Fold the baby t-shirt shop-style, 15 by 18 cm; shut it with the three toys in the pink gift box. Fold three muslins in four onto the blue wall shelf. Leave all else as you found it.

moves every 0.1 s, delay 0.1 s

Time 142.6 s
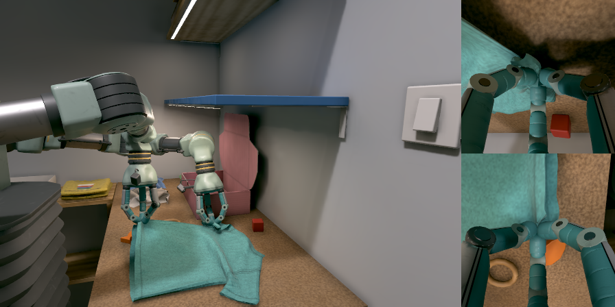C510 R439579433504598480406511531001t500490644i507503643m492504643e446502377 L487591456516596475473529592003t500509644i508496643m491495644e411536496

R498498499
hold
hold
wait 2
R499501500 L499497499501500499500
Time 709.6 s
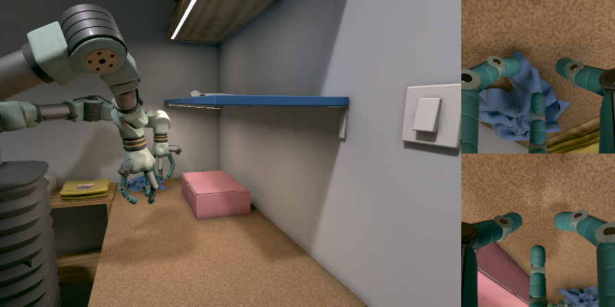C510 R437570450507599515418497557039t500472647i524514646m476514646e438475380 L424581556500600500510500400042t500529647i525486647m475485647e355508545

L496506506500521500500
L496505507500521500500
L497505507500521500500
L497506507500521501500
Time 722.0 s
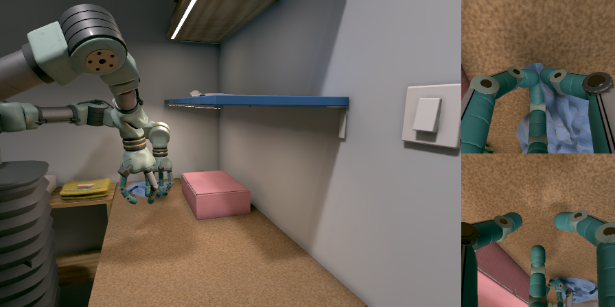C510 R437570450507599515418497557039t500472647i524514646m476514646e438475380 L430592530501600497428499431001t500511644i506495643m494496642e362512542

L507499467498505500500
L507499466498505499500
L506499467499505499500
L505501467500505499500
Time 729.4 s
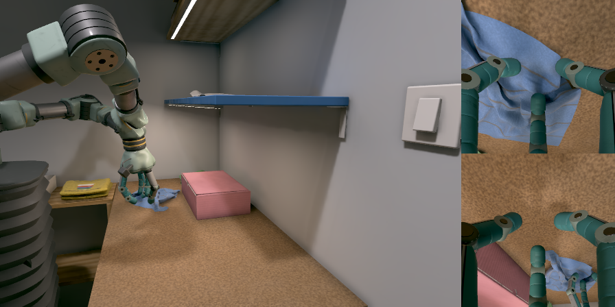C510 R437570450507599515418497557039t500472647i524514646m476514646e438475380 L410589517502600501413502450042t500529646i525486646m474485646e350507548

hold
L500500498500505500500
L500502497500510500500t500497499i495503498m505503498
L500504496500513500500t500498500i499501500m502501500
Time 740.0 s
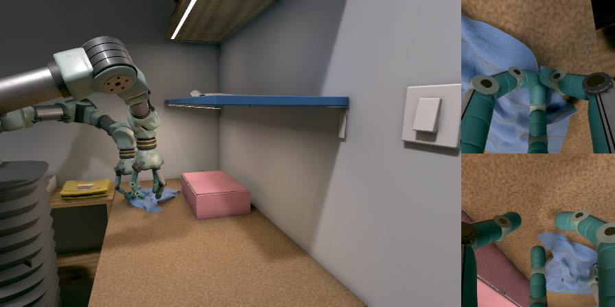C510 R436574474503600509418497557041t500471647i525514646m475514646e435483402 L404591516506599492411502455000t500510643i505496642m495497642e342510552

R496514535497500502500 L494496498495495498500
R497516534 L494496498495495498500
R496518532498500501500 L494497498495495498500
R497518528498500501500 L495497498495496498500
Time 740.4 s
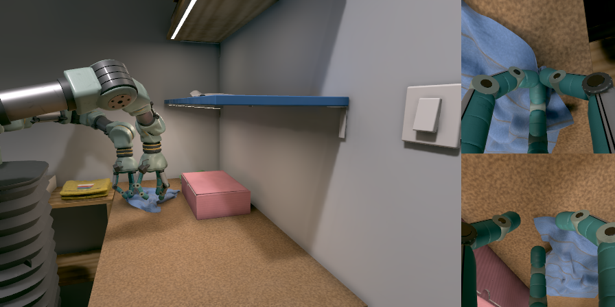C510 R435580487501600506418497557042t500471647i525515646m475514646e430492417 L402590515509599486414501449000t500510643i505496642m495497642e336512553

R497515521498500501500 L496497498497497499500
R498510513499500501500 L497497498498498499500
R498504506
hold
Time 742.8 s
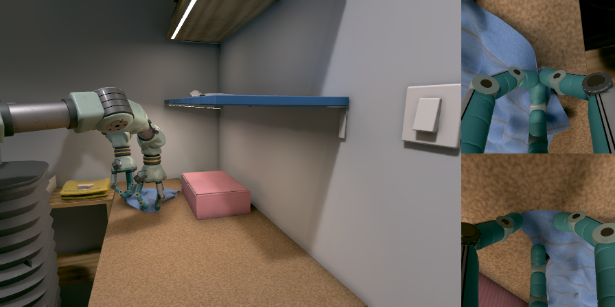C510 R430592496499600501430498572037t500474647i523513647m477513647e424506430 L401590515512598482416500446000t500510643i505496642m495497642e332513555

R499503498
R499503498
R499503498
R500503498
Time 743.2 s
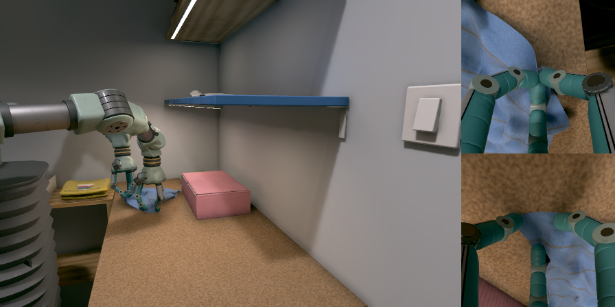C510 R430594496499600501430499572037t500474647i523513647m477513647e424508430 L401590515512598482416500446000t500510643i505496642m495497642e332513555

R499503498
R499503498
R499503499
R499498499t500499500
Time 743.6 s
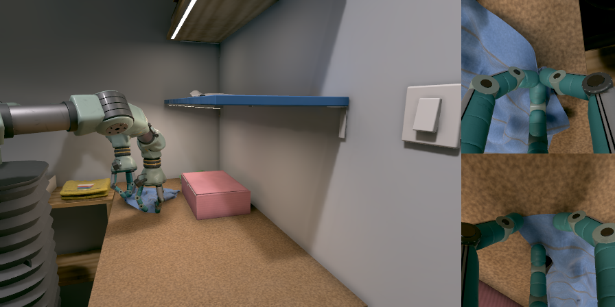C510 R431595496499600501430499572036t500474647i523513647m477514647e424508430 L400590515512598482416500446000t500510643i505496642m495497642e332513555

hold
hold
R499499498
hold
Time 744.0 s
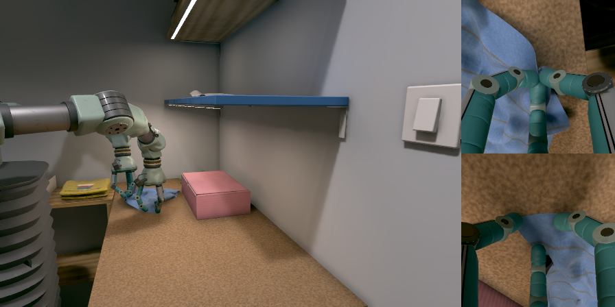C510 R431595496499600501430499572037t500473647i523513647m477514647e423509430 L401590515512598482416500446000t500510643i505496642m495497642e332513555

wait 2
R499501499
R499503499
R499504498
hold
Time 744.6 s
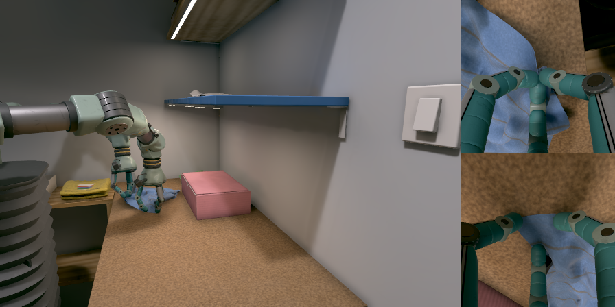C510 R431595496499600501430499572037t500473647i523513647m477514647e423509430 L400590515512598482416500446000t500510643i505496642m495497642e332513555

Rt500501500
hold
Rm499499500
Rt500502500i497498499m502498499
R499503499t500505498i493495497m507495497
Rt500508497i489493495m511493495
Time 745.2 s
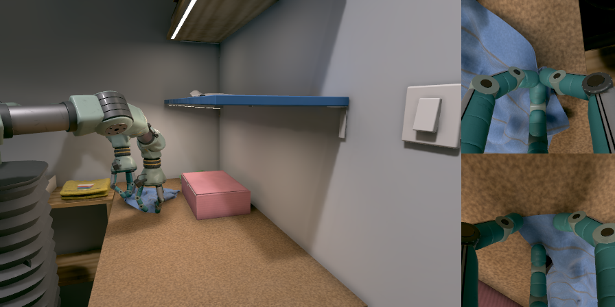C510 R431595496499600501431499572035t500474646i522513646m478513646e423509430 L400590515512598482416500446000t500510643i505496642m495497642e332513555

R498502499t500508497i490494496m510494496
Rt500510496i488493494m512493494 Li482512486
R498501499t500509497m509495496
R498501499t500505499i495497498m505497498
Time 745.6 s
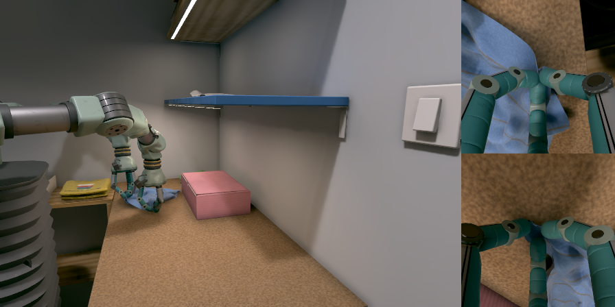C510 R431596496499600501430499572009t500484642i509505641m491505641e423509430 L401590515512598482416500446000t500510643i505496642m495497642e332513555

R499501498t500500502i500500502m499501502
Rt500497503i503501503m496503504
R499502498i504502503m495503504
Rt500496503
Ri503502502m497502502
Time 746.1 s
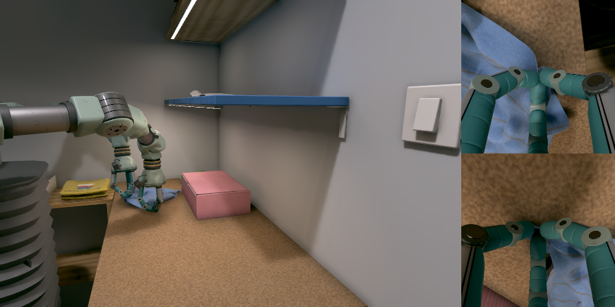C510 R431596496499600501430499572010t500486643i511506643m489506643e423509430 L400590515512598482416500446000t500510643i505496642m495497642e332513555

Rt500495503i503502502m496502502
Rt500494503i505503502m495503502
Rt500492503i507504503m493504503
Ri508504503m493505503
Rt500491504i508505503m492505503
R499503498t500490504i508505503m491505503
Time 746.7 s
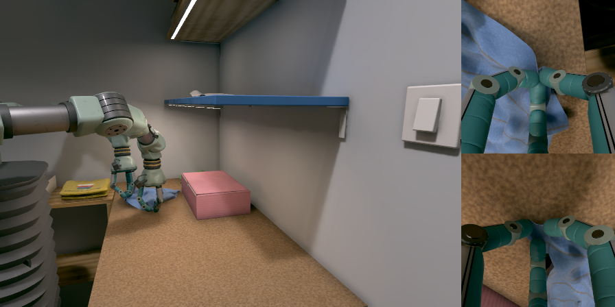C510 R431596496499600501430499572015t500484644i514507644m487507644e423509430 L400590515512598482416500446000t500510643i505496642m495497642e332513555

Rt500491505i507505504m493505504
R499503498t500493503i505503502m496503502
Rt500499501i498499500m502499500
R499503498t500503499i493496497m507496497
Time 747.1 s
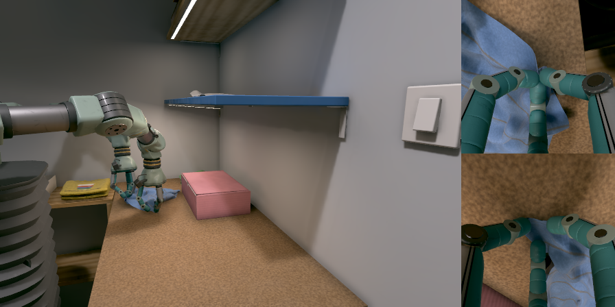C510 R431595496499600501430498572021t500483645i517509645m484509645e423509430 L400590515512598482416500446000t500510643i505496642m495497642e332513555

Rt500506498i489494495m511494495
Rt500509496i487493493m513493493
Rt500512495i486492492m514492492
Ri490494494m509495495
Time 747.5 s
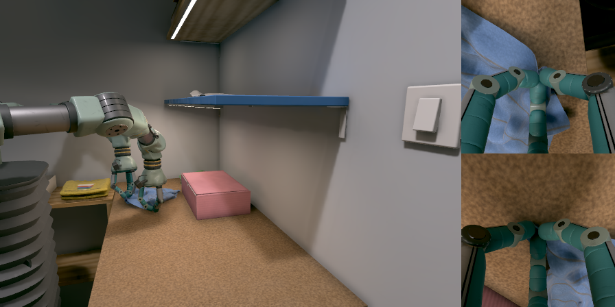C510 R431596496499600501430499572001t500489642i507504641m494503640e423509430 L401590515512598482416500446000t500510643i505496642m495497642e332513555

R498501498t500506498i492495496m505497498
R499502498t500503499i495496498m503500499
Rt500501500i497497499m501501501
R498503498t500499501i500499501m498502502
Rt500498502i502500502m497503503
Rt500497502i503501502m496504503
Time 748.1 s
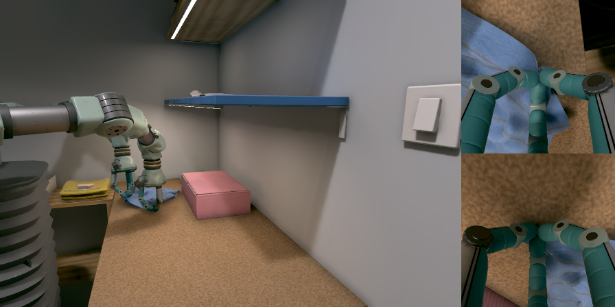C510 R431596496499600501430498572000t500490643i507505642m494502641e423510430 L400590515512598482416500446000t500510643i505496642m495497642e332513555

Rt500500501i499498500m500501501
Rm501500500
R498502498t500504499i494495497m506497497
Rt500507497i490493494m510495494
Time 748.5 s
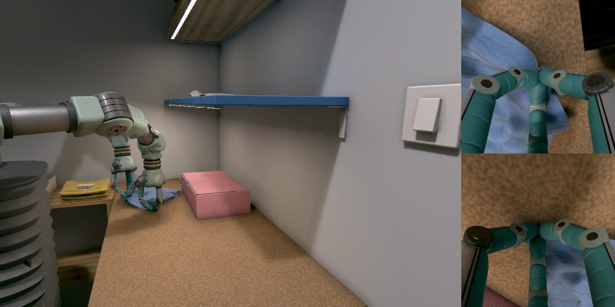C510 R431596496499600501430499572002t500490643i508506643m493504643e423510430 L400590515512598482416500446000t500510643i505496642m495497642e332513555

R498503498t500512494i484489489m515492489
hold
Rt500514492i480487485m516491488
Rt500515491i480487485m516491488
Rm517491488
R499502498
Rt500516491i480487484m517491487
hold
R499503498
hold
Ri479487484
R499502498t500516490
Rm518491487
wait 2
R501499496
R503496495
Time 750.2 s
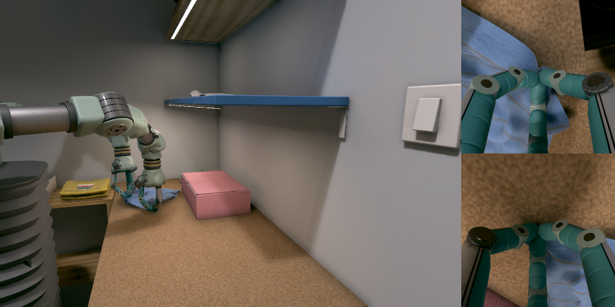C510 R430596496499600501430498572000t500492643i506505643m496501641e423509430 L400590515512598482416500446000t500510643i505496642m495497642e332513555

R504493494
R504490494
R504489493
R503490494i479488483
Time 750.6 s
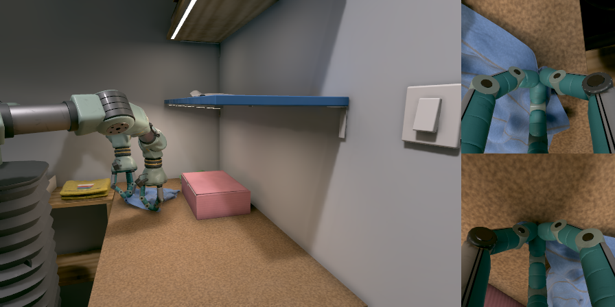C510 R432594495499600501430498572000t500492643i506503643m496501641e425508429 L401590515512598482416500446000t500510643i505496642m495497642e332513555

R502493496
Rt500498503i501501503m496503505
hold
Rt500500503i500500503m498503505
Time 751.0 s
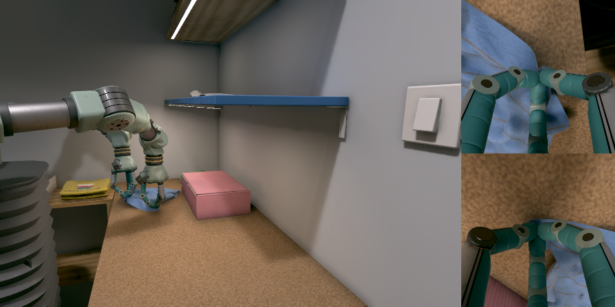C510 R433592493499600501430498572000t500491644i506504644m496501642e425506427 L401590515512598482416500446000t500510643i505496642m495497642e332513555

Rt500504501i497498501m501500502
Rt500496500i505502500m495503501
R498498499
R498497500t500496499i504502499m497502499
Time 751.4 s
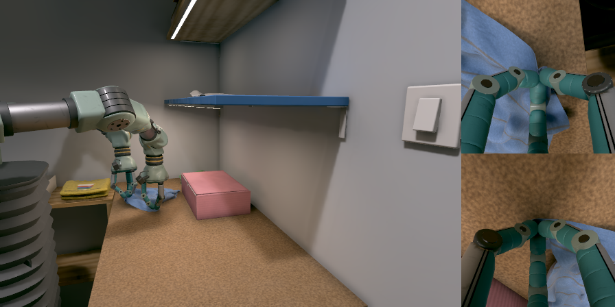C510 R433592493499600501430498572002t500491647i507505647m492504647e425506427 L401590515512598482416500446000t500510643i505496642m495497642e332513555

R497495501t500495500i505503500m495503500
R496494501t500495500i505503500m495503500
R495494501t500493500i506504500m493504500
R495495501m496503500
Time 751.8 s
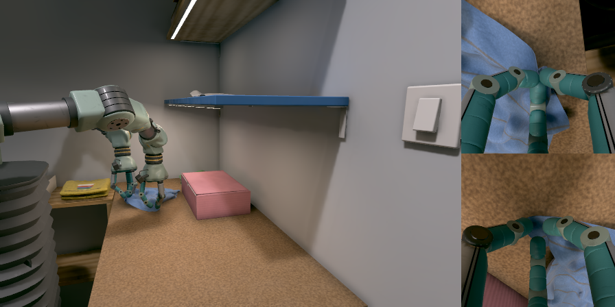C510 R432591494499600501430498572016t500484647i513508646m486507647e425505428 L401590515512598482416500446000t500510643i505496642m495497642e332513555

R495495501t500494500i506504500m494504500
R496494502t500495500
R496494502t500493500i506503500m494504500
R496494502
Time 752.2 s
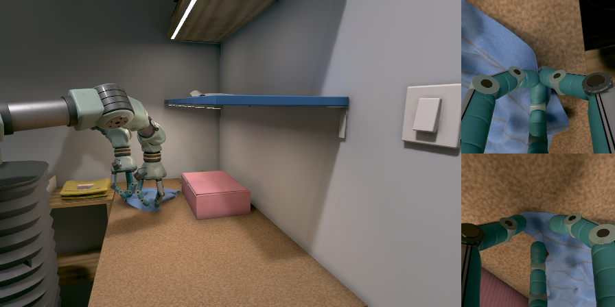C510 R431589495499600501430498572030t500477647i520512646m480511646e424504429 L401590515512598482416500446000t500510643i505496642m495497642e332513555

Rt500496500i505502500m496502500
R498496500
Rm498501500
hold
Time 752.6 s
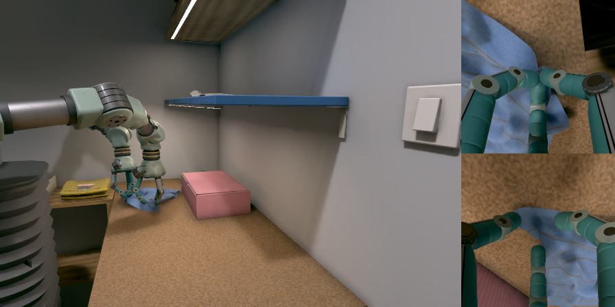C510 R430588496499600501430499572041t500471647i525514646m476514647e423504430 L401590515512598482416500446000t500510643i505496642m495497642e332513555

R499499498
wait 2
R500499498500499500500 L498498496500499500500
R501499498501498500500 L495499491500497500500
R503498498501496499500 L492499484501494499500
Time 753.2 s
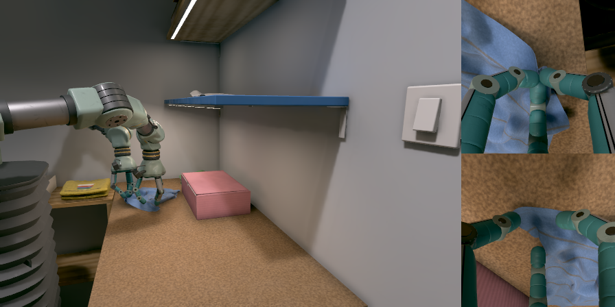C510 R430588496499600501430498571043t500471647i526514646m474515647e423504430 L400590515512598482416500446000t500510643i505496642m495497642e332513555

R505498498501495499500 L489500477501491499500
R506498498501494499500 L489500472500489500500
R506499497500494499500 L490500470500488500500
R505499498500494500500 L493500470500488500500
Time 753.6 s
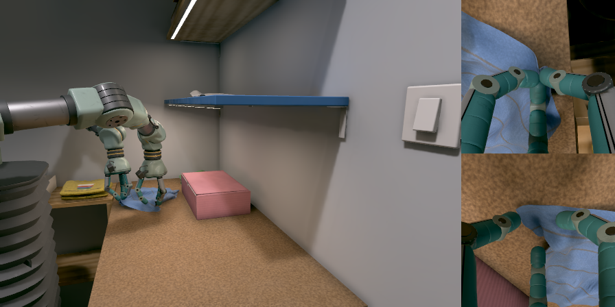C510 R432588496499600502426498567043t500471647i526514646m474515647e424504429 L397590507514598484422501437000t500510643i505496642m495497642e332514555

R504499498500494500500 L494501470500488500500
R503498498501494500500 L495501469499488501500
R503498498500495500500 L496502468499488501500
R502498498500496500500 L498501473499490500500
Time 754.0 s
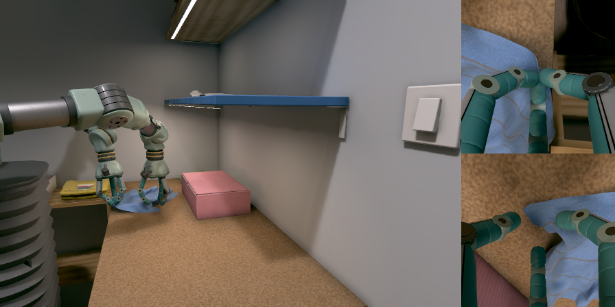C510 R434588496499600502421498561043t500471647i526514646m474515647e424504429 L395591496517598486433501426000t500510643i505496642m495497642e338516553

R500499498500497500500 L499501480499492500500
L499500488
hold
hold
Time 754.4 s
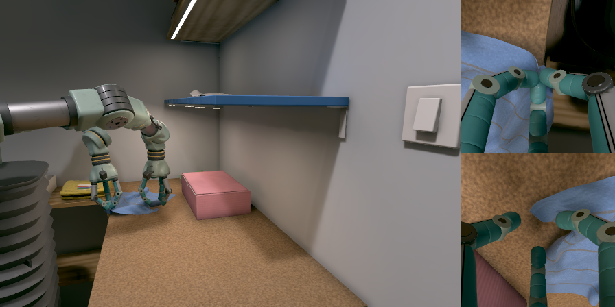C510 R434588496499600502418498557043t500471647i526514646m474515647e424505429 L394592488518598487442499419000t500510643i505496642m495497642e344518551

hold
hold
hold
R497500499501500501500
R493501499502500502500
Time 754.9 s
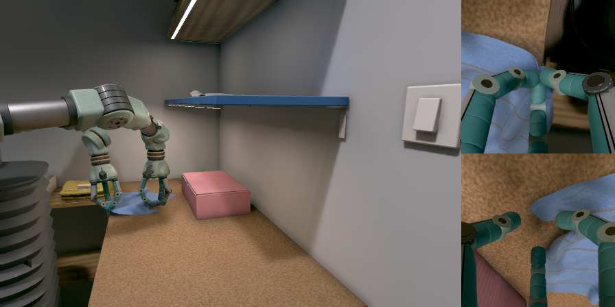C510 R434588496499600502418498557043t500471647i526514646m474515647e424505429 L394592488518597487442499419000t500510643i505496642m495497642e344519551

R491501499502500503500
R490501498502500504500
R491501498502500504500
R491502498502500504500
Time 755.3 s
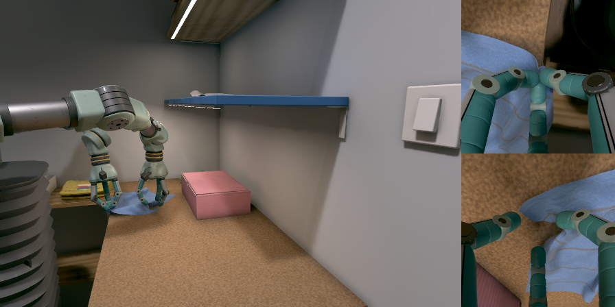C510 R431589496495600504418493557043t500471647i526514646m474515647e425505428 L394592488518597487442499419000t500510643i505496642m495497642e344519551

R491501499502500503500 L500498499500499500500
R491501499502500503500
hold
R497499498501500501500 L499499498
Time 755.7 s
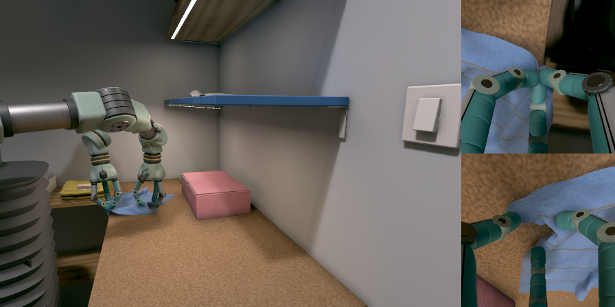C510 R428590496491599507419489557043t500471647i526514646m474515647e427506426 L394592488518597487442499418000t500510643i505496642m495497642e344519551

hold
hold
R499499499
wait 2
R499499499
hold
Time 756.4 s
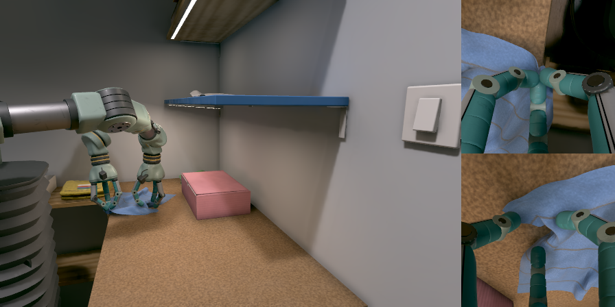C510 R428590497490599507419488557043t500471647i526514646m474515647e427507426 L394592488518597487442499418000t500510643i505496642m495497642e344519551

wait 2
R499500499
R499502499
R500504498
R500504498
R499505498
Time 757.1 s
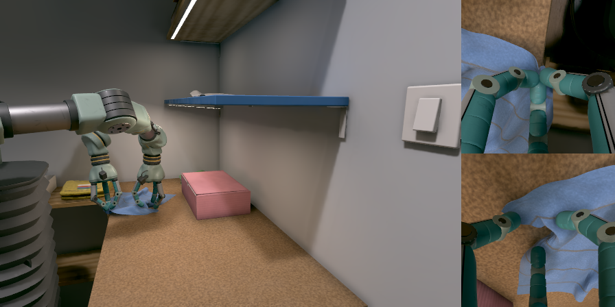C510 R428591497490599507419488557043t500471647i526514646m474515647e427508426 L394592488518597487442499418000t500510643i505496642m495497642e344519551

R499504498
R499505498
R499504499
R499504499
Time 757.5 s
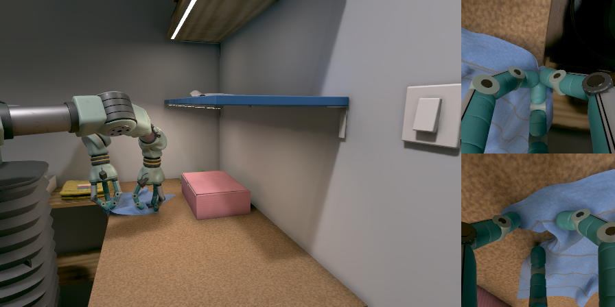C510 R428593497490599507419488557043t500471647i526514646m474515647e427509426 L394592488518597487442499418000t500510643i505496642m495497642e344519551

R499504499
R499498498
Rt500499501
R499498499t500498501
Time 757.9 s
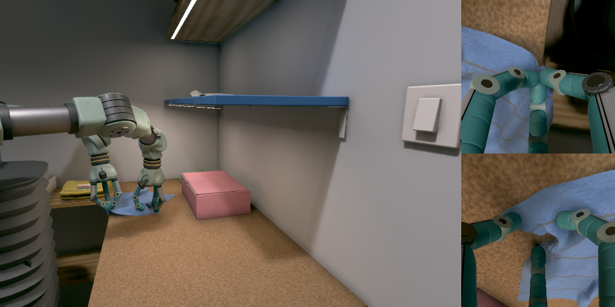C510 R428594496491599507419488557042t500472646i526514646m474515647e427510427 L394592488518597487442499418000t500510643i505496642m495497642e344519551

Rt500499500
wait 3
R499500498
R499501498
R499503499
hold
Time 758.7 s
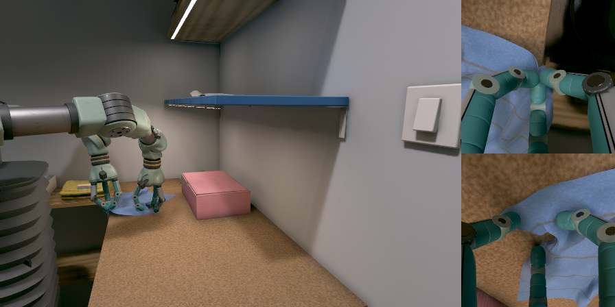C510 R428594497490599507419488557043t500471646i526514646m474515647e427510426 L394592488518597487442499418000t500510643i505496642m495497642e344519551

Rt500499501
hold
R500502496
R501502494
R501502492
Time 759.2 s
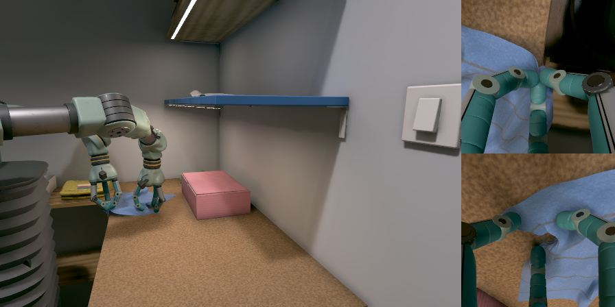C510 R428594496491599507419489557042t500472646i526514646m474515647e427510427 L394592488518597487442499418000t500510643i505496642m495497642e344519551

R501502490t500496502
R502502489t500494502
R503502490t500493503
R503502490t500492503
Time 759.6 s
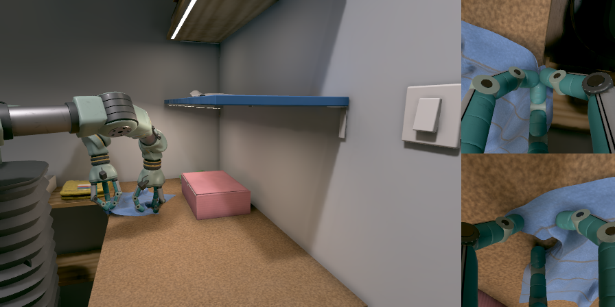C510 R429595494491599507418488557040t500475645i526514646m474515647e429509424 L394592488518597487442499418000t500510643i505496642m495497642e344519551

R504502490t500491503
R504502490t500490503
R504503490t500489503
R503503490t500488503
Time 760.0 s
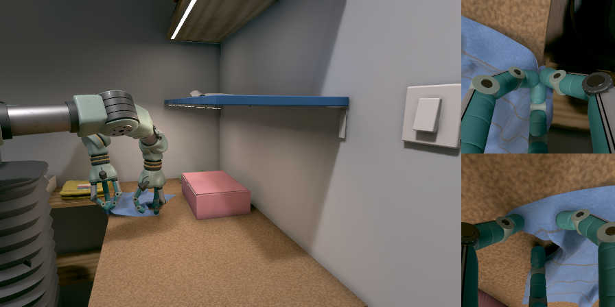C510 R430594492491599507419488557040t500475646i526514646m474515647e430509422 L394592488518597487442499418000t500510643i505496642m495497642e344519551

R503503489t500487503
R504503489t500486503
R504503490
R503503492t500487503
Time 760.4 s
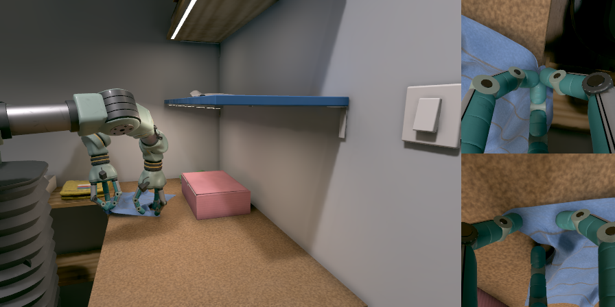C510 R431594489491599507418488557042t500473646i526514646m474515647e432508420 L394592488518597487442499418000t500510643i505496642m495497642e344519551

hold
Rt500488503
hold
Rt500487503
hold
L500499498
R501503496 L501499497
